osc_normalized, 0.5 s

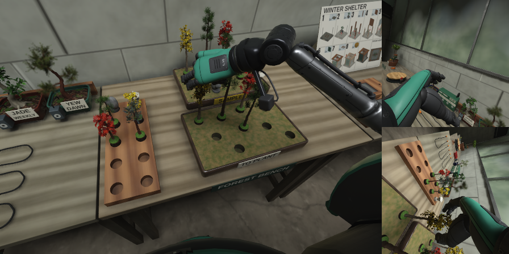R 482 -185 1064, 64 -8 -77, 13 99 0, 54, tips 15 12 124, 24 81 125, 7 81 126, -10 42 59, -22 41 53. L 286 496 1258, 86 -29 -43, -46 -79 -40, 96, tips 15 12 123, 21 -106 124, 4 -106 125, -13 -107 122, -28 -104 102. Base. Head -17 48. Camera 94 -24 1382, 60 -20 -78, -30 -95 1

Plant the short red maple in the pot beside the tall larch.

[-0.082, 0.013, 0.095, 0.000, 0.000, 0.000, -0.19, 0.000, 0.000, 0.000, 0.000, 0.000, 0.000, 0.000, 0.000, 0.000, 0.001, -0.009, 0.030, 0.000, -0.003, 0.022, 0.000, 0.000, 0.000, 0.000, 0.000, 0.000, -1.00, 0.000, 0.000, 0.000, 0.000, 0.000, 0.000, 0.000, 0.000, 0.000, 0.000, 0.000, 0.000, 0.000, 0.000, 0.000, 0.000, 0.000, 0.000, 0.000, 0.000]
